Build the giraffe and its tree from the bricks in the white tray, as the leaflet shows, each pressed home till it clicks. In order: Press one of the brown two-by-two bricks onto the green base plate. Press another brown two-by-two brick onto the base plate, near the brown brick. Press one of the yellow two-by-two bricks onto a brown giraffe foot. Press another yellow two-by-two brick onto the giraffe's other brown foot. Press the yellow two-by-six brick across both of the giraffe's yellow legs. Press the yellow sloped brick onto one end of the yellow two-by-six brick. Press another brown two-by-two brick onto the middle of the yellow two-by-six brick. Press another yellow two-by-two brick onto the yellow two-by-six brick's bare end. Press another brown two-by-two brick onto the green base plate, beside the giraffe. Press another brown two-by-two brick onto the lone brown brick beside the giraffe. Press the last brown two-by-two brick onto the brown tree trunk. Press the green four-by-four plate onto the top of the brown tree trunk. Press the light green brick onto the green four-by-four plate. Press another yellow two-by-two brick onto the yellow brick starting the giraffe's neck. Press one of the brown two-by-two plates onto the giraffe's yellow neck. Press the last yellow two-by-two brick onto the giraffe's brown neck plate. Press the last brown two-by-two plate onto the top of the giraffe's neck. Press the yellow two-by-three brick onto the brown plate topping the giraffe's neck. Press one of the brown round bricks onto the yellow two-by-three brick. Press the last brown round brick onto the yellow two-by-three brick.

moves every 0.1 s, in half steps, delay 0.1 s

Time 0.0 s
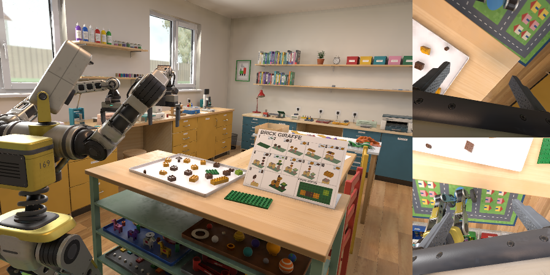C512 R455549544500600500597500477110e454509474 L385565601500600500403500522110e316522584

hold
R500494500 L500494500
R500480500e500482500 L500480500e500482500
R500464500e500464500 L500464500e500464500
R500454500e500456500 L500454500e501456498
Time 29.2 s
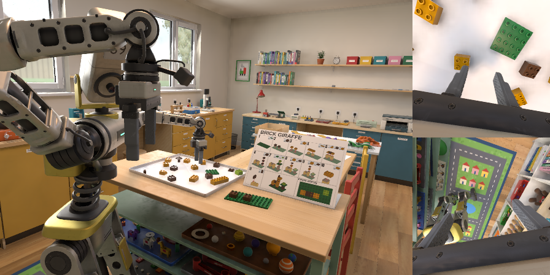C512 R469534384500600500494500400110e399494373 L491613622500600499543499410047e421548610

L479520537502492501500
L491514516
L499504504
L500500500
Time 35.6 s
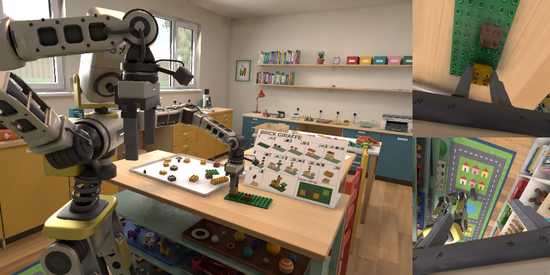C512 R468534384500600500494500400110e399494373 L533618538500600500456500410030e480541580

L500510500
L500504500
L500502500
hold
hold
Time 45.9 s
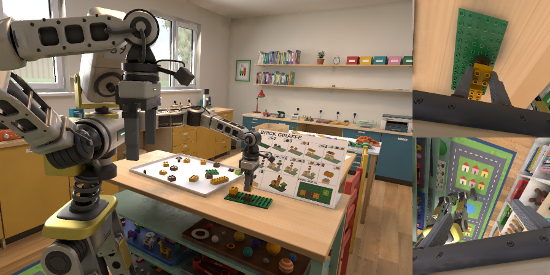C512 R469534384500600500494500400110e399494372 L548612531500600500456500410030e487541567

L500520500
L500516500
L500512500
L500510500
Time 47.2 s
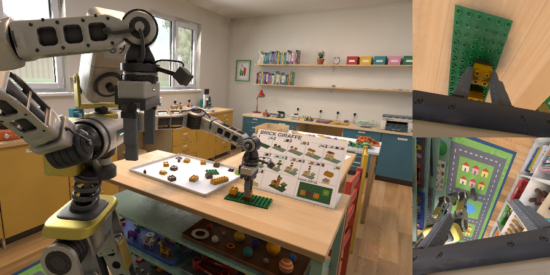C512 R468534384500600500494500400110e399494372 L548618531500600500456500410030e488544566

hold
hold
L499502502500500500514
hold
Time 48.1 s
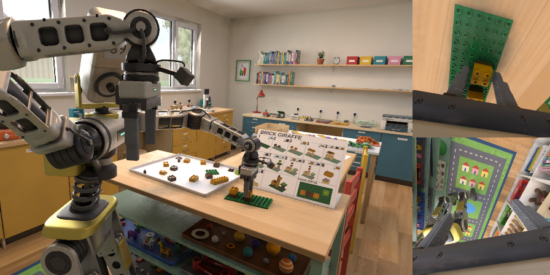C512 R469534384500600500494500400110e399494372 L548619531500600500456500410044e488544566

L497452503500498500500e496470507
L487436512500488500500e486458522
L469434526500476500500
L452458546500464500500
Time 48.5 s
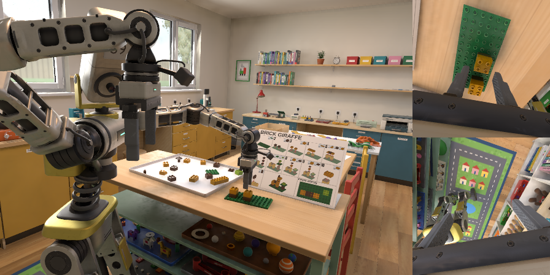C512 R469534384500600500494500400110e399494372 L546608533500600500462500407044e486539568

L442490564500452500500
L446510575499448502500
L453514581499448502503
L459516584502448501500
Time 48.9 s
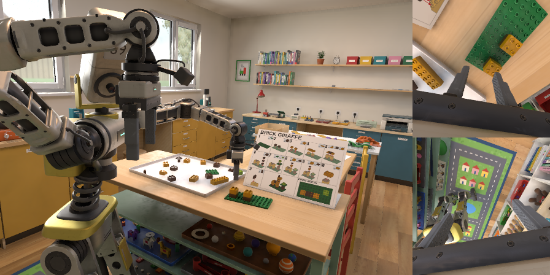C512 R469534384500600500494500400110e399494373 L534606547500600500497500400044e476535583

L464516585502448501500
L465518586500448500500
L468520586500448500500
L472522581500450500500e454508532
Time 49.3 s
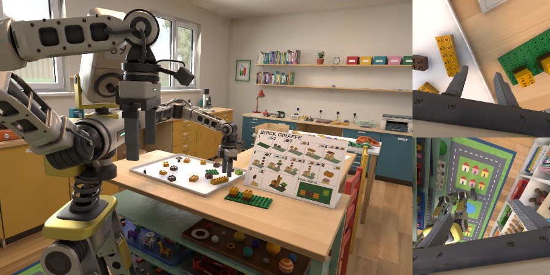C512 R469534384500600500494500400110e399494373 L526609566500600500536500407047e464537595

L474524573500456500500e459506526
L481524552500470500500
L488524532502484501500
L495516515502494501500
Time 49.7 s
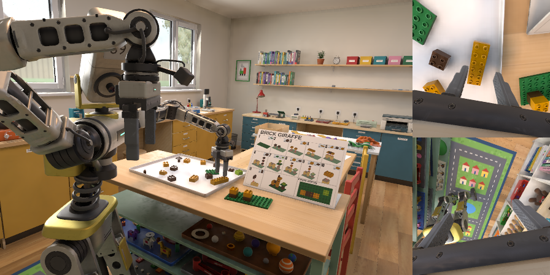C512 R469534384500600500494500400110e399494373 L521615580500600500561500421047e455539601

L500506503500498500500
hold
hold
L497510500
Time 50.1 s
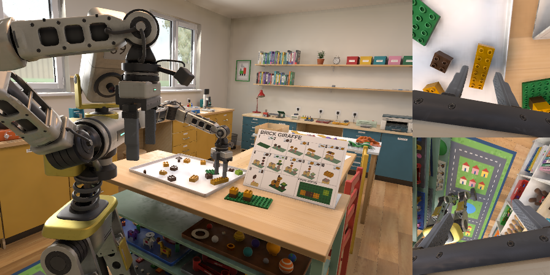C512 R469534384500600500494500400110e399494373 L521616581500600500563500422047e455540601

L496522499
L497530500
L500530500
L500522500
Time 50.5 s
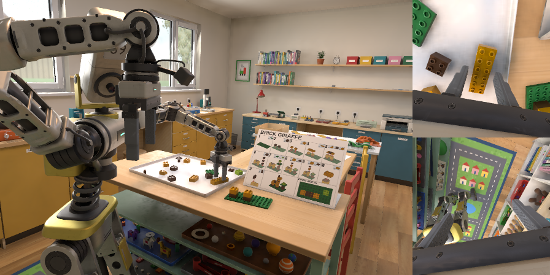C512 R469534384500600500494500400110e399494373 L520621581500600500563500422047e455541601

L500514500
L500508500
hold
L500500500
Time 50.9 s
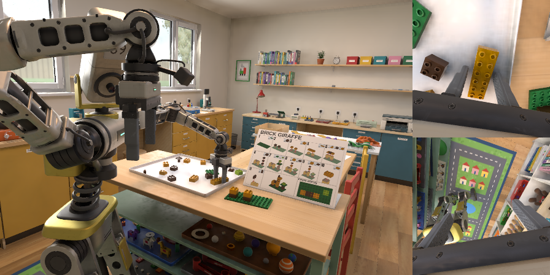C512 R469534384500600500494500400110e399494373 L520624581500600500563500422047e456542601

L500498500500500500460
L500498500500500500460
L500500500500500500460
L500500500500500500490
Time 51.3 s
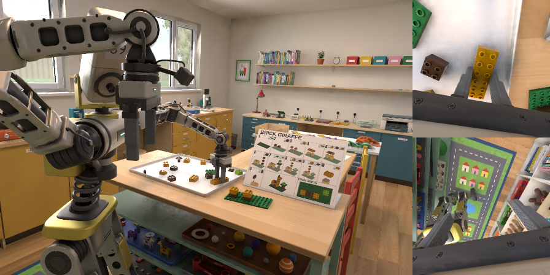C512 R469534384500600500494500400110e399494373 L520624581500600500563500422030e456542601

L500500500500500500490
L500500500500500500490
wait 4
L500478500
L501452496500504500500
L510438477500516500500
L521436452500530500500
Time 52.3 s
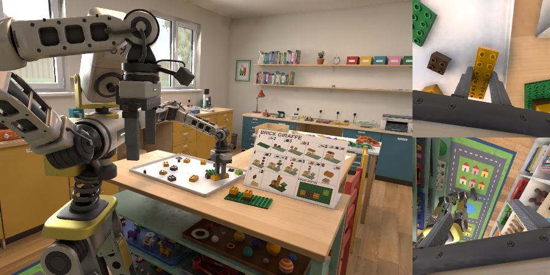C512 R469534384500600500494500400110e399494373 L520617580500600500560500420030e455541601

L532452430500544500500
L537472418500556500500e554476462
L538486414502562501500e562482453
L539486412500564500500e558490452
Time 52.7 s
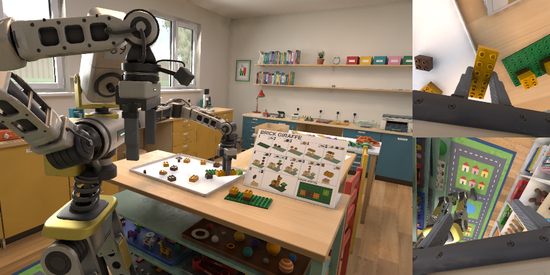C512 R469534384500600500494500400110e399494373 L527608564500600500528500404030e463536596

L539488412499564502500
L538490414498562499500
L537492418498558499500
L532496427500552500500
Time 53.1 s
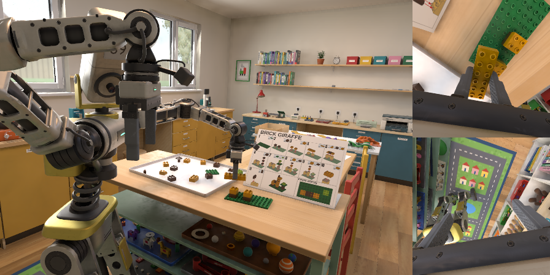C512 R469534384500600500494500400110e399494373 L536605545500600500480500402030e475535584

L523506446500536500500
L516514466498520499500
L507512485498510499500
hold
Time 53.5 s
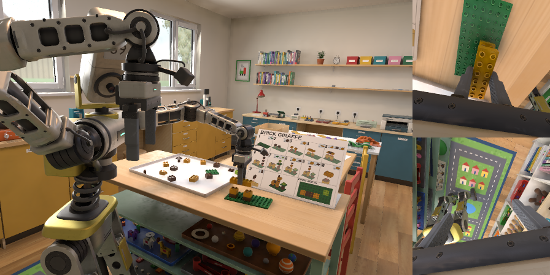C512 R469534384500600500494500400110e399494373 L540607535500600500457500410030e482536575

hold
L500512500
L500524500
L500524500
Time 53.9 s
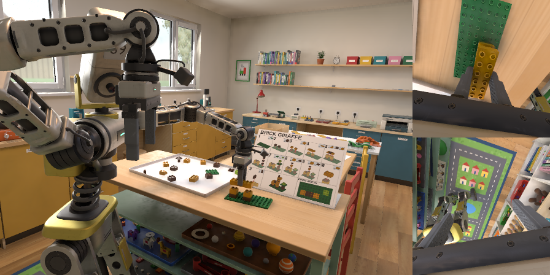C512 R469534384500600500494500400110e399494373 L541609534500600500456500410030e483537575

L500516500
L500510500
L500510500
L500514500
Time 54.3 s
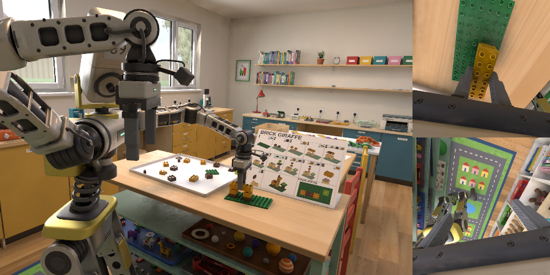C512 R469534384500600500494500400110e399494373 L541612534500600500457500410030e483539574

L500520500
L500528500
L500534500
L499532502
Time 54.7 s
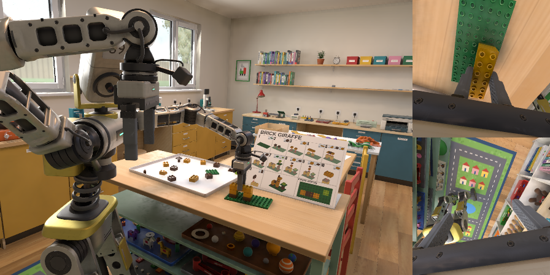C512 R468534384500600500494500400110e399494373 L541614534501600500457500410031e483540574

L499526502
L499516502
L499504502
L500502500
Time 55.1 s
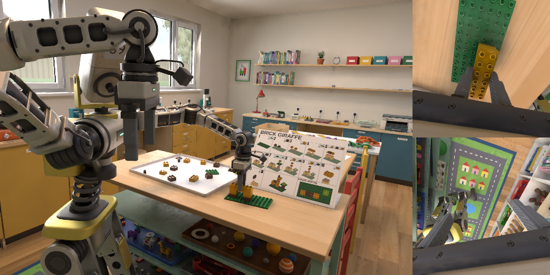C512 R468534384500600500494500400110e399494372 L541614534501600500457500410030e483540574

hold
hold
hold
L497502500500500503514
hold
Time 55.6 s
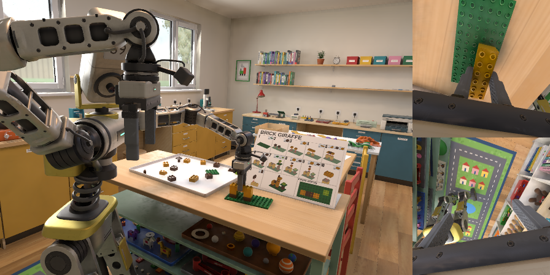C512 R469534384500600500494500400110e399494373 L541614534501600500457500410030e483540574

L500500500
hold
hold
hold
L500474500
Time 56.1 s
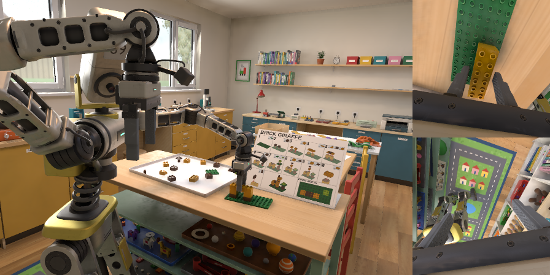C512 R469534384500600500494500400110e399494373 L540614534500600500457500410044e483540574

L496448505500502500500e491466508
L474436517500510500500e474460530
L450440531500518500500
L431462543500528500500
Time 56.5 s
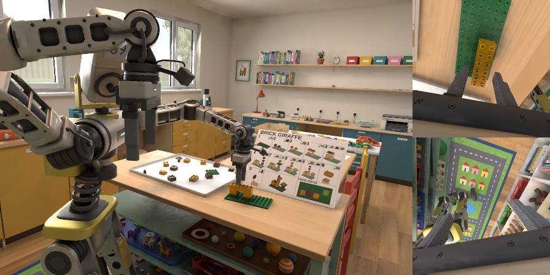C512 R469534384500600500494500400110e399494373 L538605536500600500454500411044e481534577

L420486550500534500500
L417502553502536501500
L419508554502538501500
L419510557499538502500
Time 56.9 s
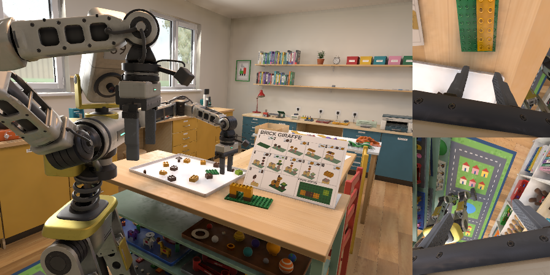C512 R469534384500600500494500400110e399494373 L522600546500600500434500425044e467533592

L419512557499536502500
L419512557502536501500
L422512557502536501500
L422514559502536501500
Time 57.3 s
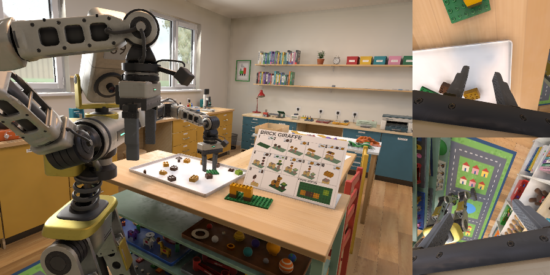C512 R469534384500600500494500400110e399494373 L504602559500600500415500447044e448539604

L424514561500536500503
L424514561499536502500
L425514559500536503500
L425514559502538501500e393544495
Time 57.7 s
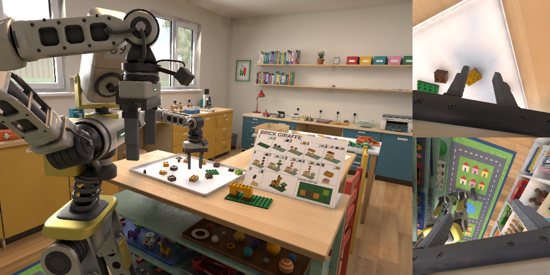C512 R469534384500600500494500400110e399494373 L487605572501600500404500472044e425547610

L424514561502538501500
L422514559500536500500
L424514561502536501500
L425516559502538501500e408522463
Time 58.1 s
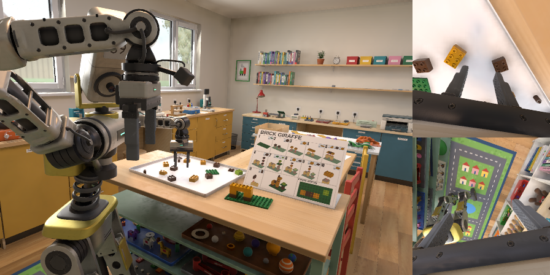C512 R469534384500600500494500400110e399494372 L470608585501600500400501500047e401556607

L425516559502538501500e415516458
L429518558500534500500e422510456
L437520551500530500500e439502460
L454524537502522501500e460498473
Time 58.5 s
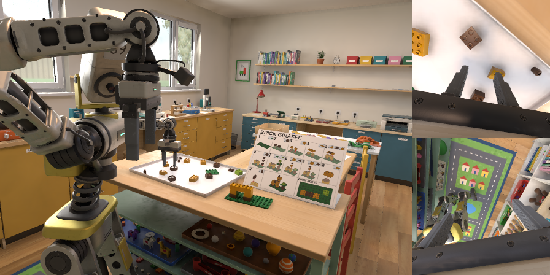C512 R469534384500600500494500400110e399494373 L453612598501600500404501527047e381559598

L470522522502514501500e478500483
L487514509
hold
hold
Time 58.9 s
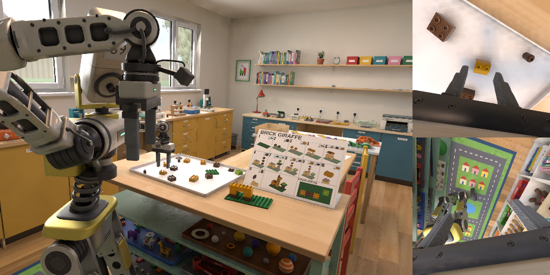C512 R469534384500600500494500400110e399494373 L446616604500600500407500538047e375560593

L500500500
L500502500
L500512500500502500500
L498522499
L498526499
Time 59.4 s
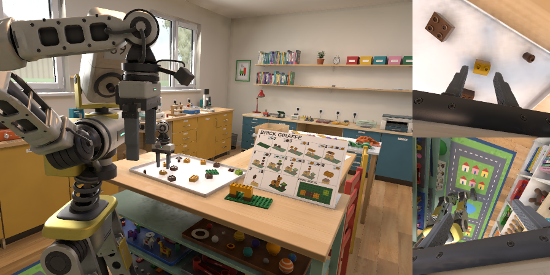C512 R469534384500600500494500400110e399494373 L446617604500600500408500538047e375559593

L499528502
L500522500e503506500
L500514500e501508498
L500508500
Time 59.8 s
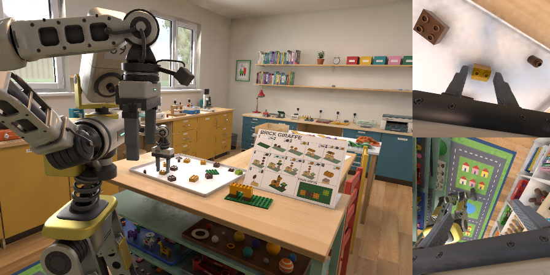C512 R469534384500600500494500400110e399494373 L446623604500600500408500539047e375560593

hold
hold
L500498500500500500460
L500500500500500500460
